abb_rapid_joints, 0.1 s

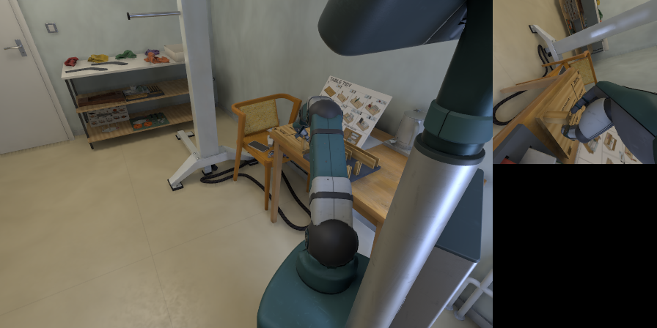R joints 59 53 65 16 -43, 446 -665 838, -21 -45 -87, 90 -44 1, 17, tips 15 25 124, 16 69 125, 7 45 70. Torso joints 499. Base. Camera -43 446 1475, 51 -66 -56, -80 -60 -2
MoveAbsJ [59.0,52.7,65.0,15.8,-42.8], vmax, fine, tool0;
g_MoveTo 17.0;
Set_thumb [15.0,24.6,124.2];
Set_index [15.7,68.7,125.2];
Set_middle [6.6,44.6,70.5];
Set_torso [498.9];
Set_base [0.0,0.0,0.0];

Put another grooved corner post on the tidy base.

MoveAbsJ [60.4,49.3,65.9,18.3,-42.8], vmax, fine, tool0;
g_MoveTo 17.1;
Set_thumb [14.8,24.8,124.2];
Set_index [14.7,68.7,125.2];
Set_middle [6.6,44.6,72.5];
